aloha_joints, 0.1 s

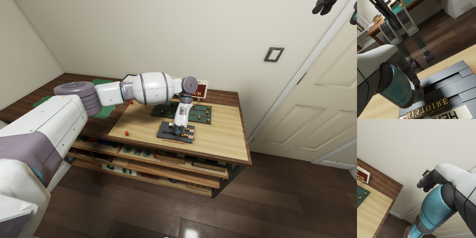R joints 113 56 -55 108 -102 105 -134, 631 -289 583, 0 0 -100, 100 0 0, 119, tips 21 -14 152, 30 130 154, 6 130 155. L joints 87 33 -86 93 108 -101 -113, 569 94 67, 0 1 -100, 100 8 0, 2, tips 22 -43 153, 25 -75 155, 9 -56 79. Torso joints 531. Base. Head 12 47. Camera 153 16 627, 66 14 -74, 20 -98 0
[1.525, 0.577, -1.505, 1.617, 1.891, -1.763, -1.980, 0.02, 0.022, -0.043, 0.153, 0.025, -0.075, 0.155, 0.009, -0.056, 0.079, 1.978, 0.982, -0.956, 1.890, -1.775, 1.826, -2.346, 1.00, 0.021, -0.014, 0.152, 0.030, 0.130, 0.154, 0.006, 0.130, 0.155, 0.531, 0.000, 0.000, 0.000, 0.203, 0.826]

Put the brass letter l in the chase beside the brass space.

[1.518, 0.576, -1.506, 1.611, 1.885, -1.756, -1.980, 0.00, 0.022, -0.053, 0.150, 0.026, -0.065, 0.151, 0.009, -0.055, 0.079, 1.978, 0.982, -0.956, 1.890, -1.775, 1.825, -2.346, 1.00, 0.021, -0.014, 0.152, 0.030, 0.130, 0.154, 0.006, 0.130, 0.155, 0.531, 0.000, 0.000, 0.000, 0.203, 0.826]
